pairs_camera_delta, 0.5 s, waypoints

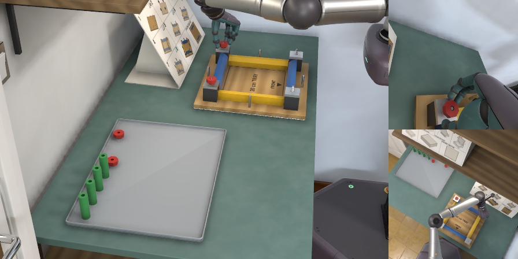R 98 -300 1947, -2 83 56, 71 -38 59, 37, tips 14 22 124, 24 73 125, 6 73 125, -10 42 57, -22 42 52. Base. Camera 1755, 0 -82 -57

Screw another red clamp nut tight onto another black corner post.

position x=+3 y=+0 z=-1 rotation rx=+1.2 ry=-53.9 rz=-37.5 grip=+1 thumb thumb_x=+1 thumb_y=-1 thumb_z=+0 index index_x=+0 index_y=+0 index_z=+0 middle middle_x=+1 middle_y=+0 middle_z=+0 ring ring_x=+0 ring_y=-3 ring_z=+7 little little_x=+1 little_y=-2 little_z=+6 | base forward=+0 left=+0 turn_left=+0.0
